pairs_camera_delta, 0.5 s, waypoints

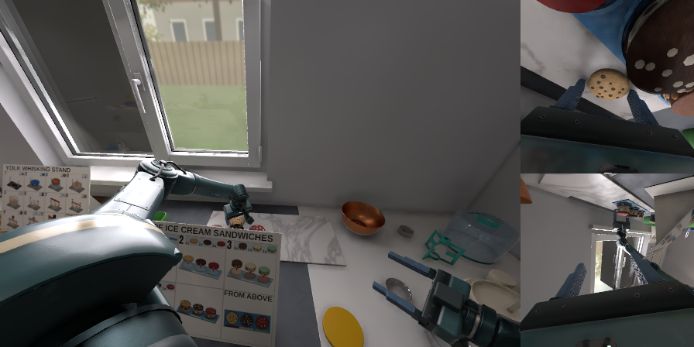R 302 234 413, -63 -24 74, -70 59 -41, 80. L -110 215 814, -14 66 74, -90 22 -37, 77. Base. Head 39 30. Camera 619, 0 -87 -50

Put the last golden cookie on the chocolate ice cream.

R: position x=+0 y=+0 z=+0 rotation rx=+0.0 ry=+0.0 rz=+0.0 | L: position x=+1 y=+1 z=+0 grip=-7 | base forward=+0 left=+0 turn_left=+0.0 | head pan=-0.1 tilt=+0.0
